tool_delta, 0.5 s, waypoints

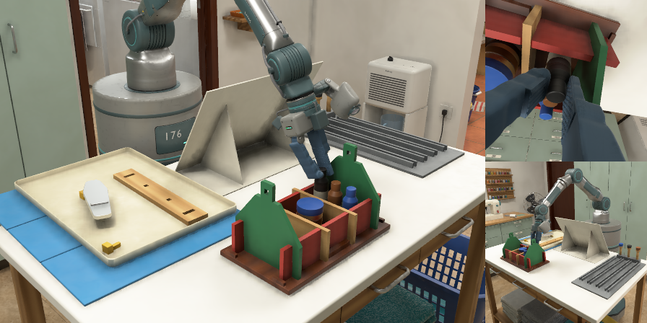R 179 530 1125, 33 92 -20, 71 -10 70, 20. Base. Camera 1513, 0 41 91, 100 1 0

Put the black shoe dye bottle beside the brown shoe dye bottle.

R503499507500500500480 B500500500
